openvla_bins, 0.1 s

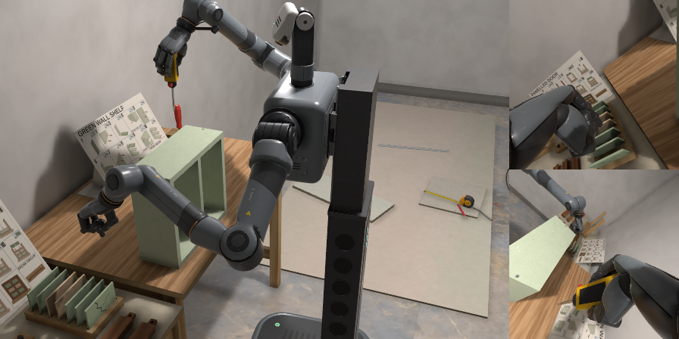R -270 -324 1817, -21 78 59, -57 39 -72, 37, tips 6 19 122, 25 68 124, 6 77 125, -14 63 120. L -422 177 1531, 1 88 47, 96 12 -26, 0, tips 23 -44 81, 23 -47 124, 6 -44 75, -13 -40 67. Base. Camera 1092, -1 -88 -48

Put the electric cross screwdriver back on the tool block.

129 125 147 127 130 130 60 128 128 128 128 128 128 128 128 128 128 126 128 128 128 128 128 128 128 0 128 128 128 128 128 128 128 128 128 128 128 128 128 128 128
